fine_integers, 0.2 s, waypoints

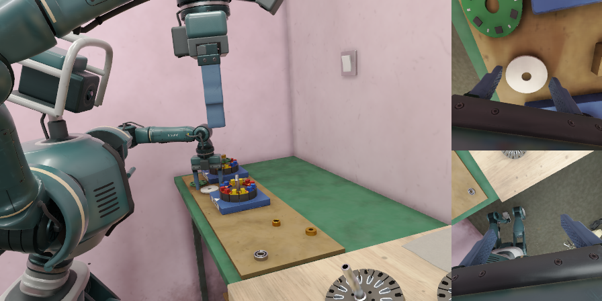R 385 -298 410, 0 0 -100, 0 -100 0, 110. L 325 490 37, 0 0 -100, 99 -14 0, 80. Base. Camera 389 -768 465, 1 97 -23, 99 -3 -10
38505,-29818,41047,-31410,6,3,11000,32516,48972,3715,23742,20539,28,8003,0,0,0

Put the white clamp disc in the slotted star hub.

38505,-29835,41009,-31410,7,4,11000,32502,48971,3426,23744,20544,23,8003,-26,19,1
